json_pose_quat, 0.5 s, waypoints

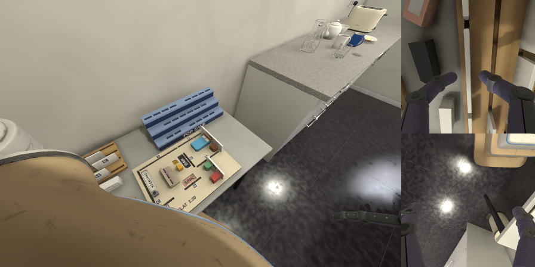R 281 -301 280, 0 0 -100, 0 100 0, 126, tips 0 -74 146, 0 74 147. L -69 621 92, 0 0 -100, 38 92 0, 31, tips 0 24 146, 0 -24 146. Base. Head 29 52. Camera 81 37 662, 54 30 -79, 48 -88 0
{"right": {"position": [0.281, -0.301, 0.280], "rotation": [0.001, 0.000, -1.000, 0.002], "gripper": 0.126, "thumb": [0.000, -0.074, 0.146], "index": [0.000, 0.074, 0.147]}, "left": {"position": [-0.069, 0.621, 0.092], "rotation": [0.001, -0.195, -0.981, 0.001], "gripper": 0.031, "thumb": [0.000, 0.024, 0.146], "index": [0.000, -0.024, 0.146]}, "base": [0.000, 0.000, 0.000], "head": [0.498, 0.902]}

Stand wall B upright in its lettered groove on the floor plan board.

{"left": {"position": [-0.070, 0.621, 0.081], "gripper": 0.021, "thumb": [0.000, 0.019, 0.146], "index": [0.000, -0.020, 0.146]}, "head": [0.495, 0.903]}
